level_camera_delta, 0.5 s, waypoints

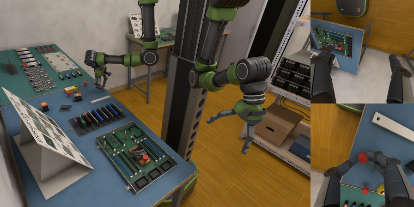R -317 661 1130, 0 100 0, -40 0 -92, 17, tips 0 -17 145, 12 17 146, -12 17 147. L 286 448 487, -31 95 5, 66 25 -71, 126, tips 0 75 145, 12 -74 147, -12 -74 147. Base. Camera 702, 4 57 82, 100 -7 0

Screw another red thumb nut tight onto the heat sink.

R524444415500434500485t500507498i500494498m500494498 L500500500 B500500500
